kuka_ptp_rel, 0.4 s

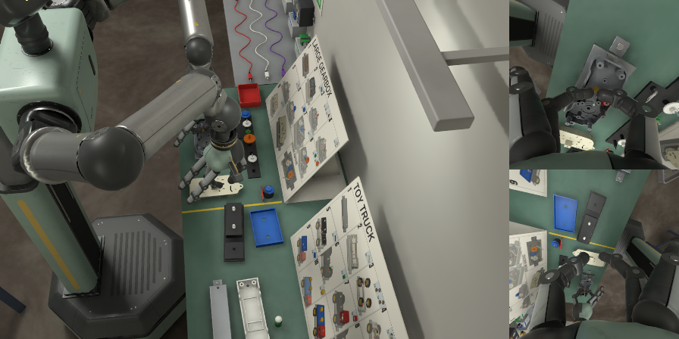R joints 140 39 -129 122 -68 30 -37, 446 -222 239, -3 -1 -100, -93 -36 3, 14, tips 0 -16 145, 23 102 130, 0 15 146, -23 102 129. L joints 104 29 -121 124 -63 0 24, 387 127 38, -6 -1 -100, 92 39 -6, 3, tips 0 13 129, 23 -97 134, 0 -8 130, -23 -97 134. Torso joints 701. Base. Camera 445 -957 1251, 6 60 -80, 99 -10 0

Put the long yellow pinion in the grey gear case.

R: GRIP(13.9)
L: PTP_REL {A1 -0.14, A2 -0.03, A3 -0.06, A4 -0.11, A5 0.06, A6 -0.11, A7 -0.09}
L: GRIP(5.2)
L: SET_thumb({thumb_x 0.0, thumb_y 0.9, thumb_z 0.8})
L: SET_index({index_x 0.0, index_y 2.0, index_z 2.2})
L: SET_middle({middle_x 0.0, middle_y -1.5, middle_z 1.1})
